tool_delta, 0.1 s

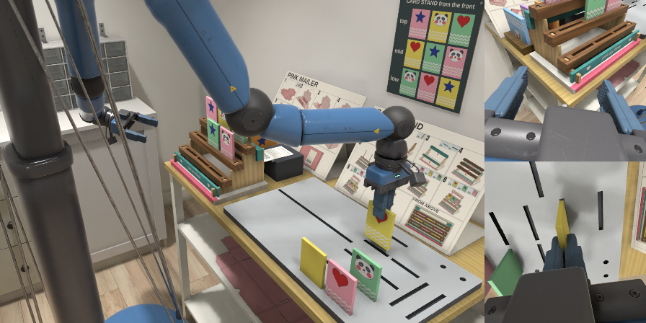R 325 542 824, 0 100 0, 85 0 52, 7. L -337 546 1364, 95 25 -17, -23 19 -96, 94. Base. Camera 666, 0 44 90, 100 1 0

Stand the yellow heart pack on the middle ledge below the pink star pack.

R524494472500500500497 L500500500
